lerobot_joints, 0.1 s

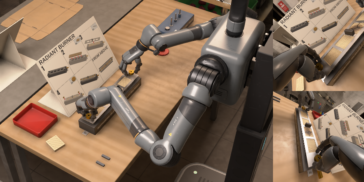R joints 27 42 -48 117 37 -63 19, 517 -45 907, 0 0 -100, 71 70 0, 31, tips 17 23 123, 26 70 124, 6 70 125, -13 40 66. L joints 2 49 -14 116 41 -62 12, 539 293 904, 0 0 -100, -95 32 0, 30, tips 16 -23 124, 26 -69 124, 6 -69 124, -13 -40 64. Torso joints 708. Camera -265 1338 2277, 35 -64 -69, -88 -48 0
{"right_j1.pos": 27.0, "right_j2.pos": 42.0, "right_j3.pos": -47.9, "right_j4.pos": 117.0, "right_j5.pos": 36.8, "right_j6.pos": -62.9, "right_j7.pos": 19.2, "right_grip.pos": 32, "right_thumb_x.pos": 16.9, "right_thumb_y.pos": 23.1, "right_thumb_z.pos": 123.4, "right_index_x.pos": 25.6, "right_index_y.pos": 70.1, "right_index_z.pos": 124.5, "right_middle_x.pos": 5.6, "right_middle_y.pos": 70.4, "right_middle_z.pos": 124.9, "right_ring_x.pos": -13.1, "right_ring_y.pos": 39.7, "right_ring_z.pos": 66.3, "left_j1.pos": 2.2, "left_j2.pos": 48.9, "left_j3.pos": -14.1, "left_j4.pos": 116.0, "left_j5.pos": 41.2, "left_j6.pos": -62.4, "left_j7.pos": 11.5, "left_grip.pos": 31, "left_thumb_x.pos": 16.4, "left_thumb_y.pos": -22.9, "left_thumb_z.pos": 123.5, "left_index_x.pos": 25.6, "left_index_y.pos": -69.4, "left_index_z.pos": 124.3, "left_middle_x.pos": 5.6, "left_middle_y.pos": -69.5, "left_middle_z.pos": 124.2, "left_ring_x.pos": -13.2, "left_ring_y.pos": -40.0, "left_ring_z.pos": 63.6, "t1.pos": 707.8}

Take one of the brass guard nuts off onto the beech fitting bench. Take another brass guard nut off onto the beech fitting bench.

{"right_j1.pos": 23.0, "right_j2.pos": 34.6, "right_j3.pos": -48.9, "right_j4.pos": 117.0, "right_j5.pos": 15.7, "right_j6.pos": -73.5, "right_j7.pos": 43.1, "right_grip.pos": 32, "right_thumb_x.pos": 17.1, "right_thumb_y.pos": 22.9, "right_thumb_z.pos": 123.2, "right_index_x.pos": 26.0, "right_index_y.pos": 69.4, "right_index_z.pos": 124.5, "right_middle_x.pos": 5.6, "right_middle_y.pos": 70.5, "right_middle_z.pos": 124.9, "right_ring_x.pos": -13.3, "right_ring_y.pos": 39.8, "right_ring_z.pos": 66.0, "left_j1.pos": 6.8, "left_j2.pos": 55.1, "left_j3.pos": -13.5, "left_j4.pos": 110.4, "left_j5.pos": 66.7, "left_j6.pos": -61.2, "left_j7.pos": -17.7, "left_grip.pos": 31, "left_thumb_x.pos": 16.3, "left_thumb_y.pos": -22.9, "left_thumb_z.pos": 123.5, "left_index_x.pos": 25.3, "left_index_y.pos": -69.5, "left_index_z.pos": 124.3, "left_middle_x.pos": 5.6, "left_middle_y.pos": -69.4, "left_middle_z.pos": 124.2, "left_ring_x.pos": -13.3, "left_ring_y.pos": -40.3, "left_ring_z.pos": 65.7, "t1.pos": 707.4}
